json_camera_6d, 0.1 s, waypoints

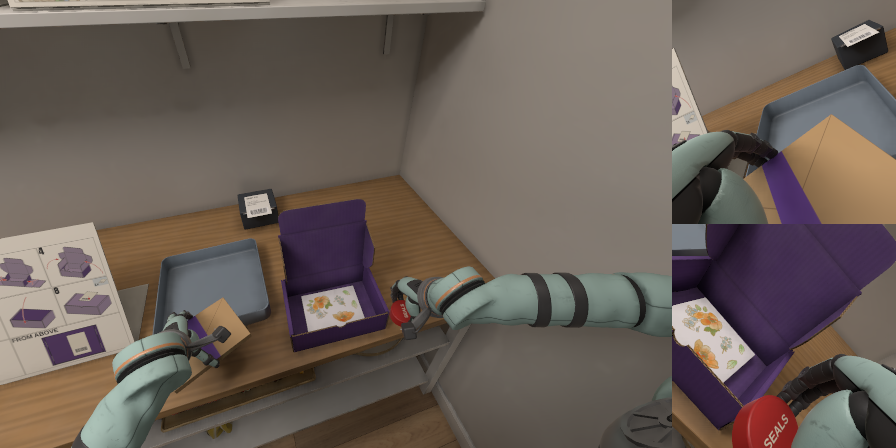R 139 177 597, 0 75 66, -30 -64 71, 46, tips 12 10 105, 18 69 105, 4 68 105. L -262 225 566, 16 56 81, 69 52 -50, 81, tips 13 23 96, 18 -98 99, 4 -98 101. Base. Head -17 40. Camera 1510, 1 -75 -66
{"right": {"position": [0.139, 0.177, 0.597], "rotation": [-0.955, 0.194, -0.223, -0.296, -0.635, 0.713], "gripper": 0.046, "thumb": [0.012, 0.010, 0.105], "index": [0.018, 0.069, 0.105], "middle": [0.004, 0.068, 0.105]}, "left": {"position": [-0.262, 0.225, 0.566], "rotation": [0.706, -0.639, 0.306, 0.690, 0.523, -0.501], "gripper": 0.081, "thumb": [0.013, 0.023, 0.096], "index": [0.018, -0.098, 0.099], "middle": [0.004, -0.098, 0.101]}, "base": [0.000, 0.000, 0.000], "head": [-0.300, 0.701]}

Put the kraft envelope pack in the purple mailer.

{"right": {"position": [0.139, 0.177, 0.596], "rotation": [-0.955, 0.195, -0.223, -0.297, -0.635, 0.713], "gripper": 0.031, "thumb": [0.014, 0.032, 0.101], "index": [0.017, 0.055, 0.103], "middle": [0.004, 0.061, 0.104]}, "left": {"position": [-0.171, 0.220, 0.568], "rotation": [0.800, -0.560, 0.213, 0.565, 0.586, -0.581], "gripper": 0.081, "thumb": [0.012, 0.019, 0.097], "index": [0.018, -0.081, 0.104], "middle": [0.004, -0.087, 0.103]}, "base": [0.000, -0.001, 0.000], "head": [-0.298, 0.701]}
